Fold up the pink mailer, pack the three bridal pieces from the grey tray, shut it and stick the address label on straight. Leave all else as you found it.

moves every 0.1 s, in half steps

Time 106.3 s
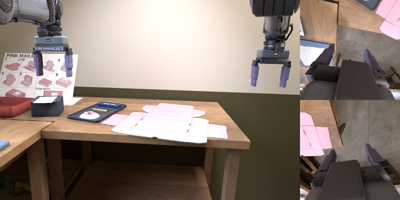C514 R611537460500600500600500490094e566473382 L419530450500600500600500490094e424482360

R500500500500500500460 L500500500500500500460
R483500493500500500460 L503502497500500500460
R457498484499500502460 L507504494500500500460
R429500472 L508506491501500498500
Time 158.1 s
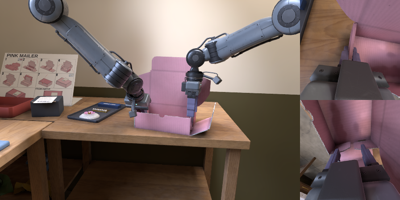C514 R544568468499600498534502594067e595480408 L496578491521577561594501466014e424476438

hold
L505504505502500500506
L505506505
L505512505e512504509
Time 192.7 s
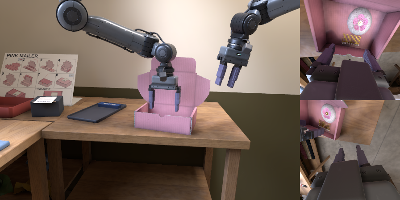C514 R569536456480598507596518519040e640451405 L516564469501600500594499465093e435479452

L427474546503534496500e441478520
L417492552503540495500e430466540
L415500554503542496500e427458548
L416500552501542496500
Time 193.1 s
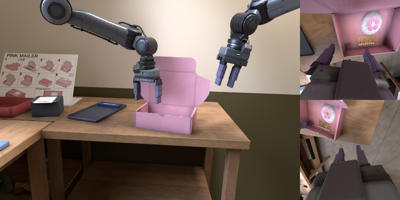C514 R568536456480598507596518519040e640451405 L498558481505600502578498438093e420472459

L416500552501542494500
L416500552501542494500
L417500552503542495500
L421500557503542495500
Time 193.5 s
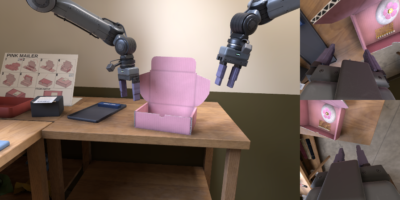C514 R569536456480598507596518519040e640451405 L479558492509600501554496416093e406460466

L425498566503544495500
L433498574503544495500
L446500581501544494500
L454500584501544494500
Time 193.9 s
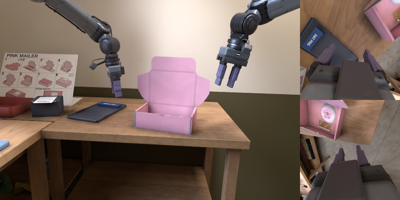C514 R569536456480598507596518519040e640451405 L464558509514599499522496403093e400452474

L463500590504544493500
L465500591503544495500
L467500591503544495500
L468502591503544495500
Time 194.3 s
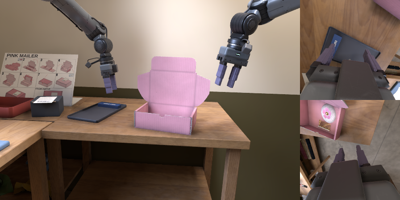C514 R569536456480598507596518519040e640451405 L456558529518598495488498401093e405449483

L468510585503540495500
L475522570503532496500
L486538538502518498500
L496540509
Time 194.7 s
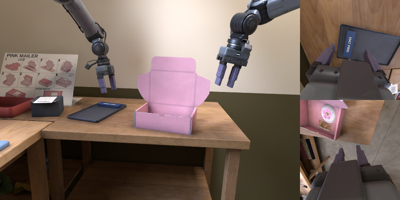C514 R569536456480598507596518519040e640451405 L451563544520598493465500406093e417450494

L496524497
L498506502502500502500
hold
L502500500500500500500
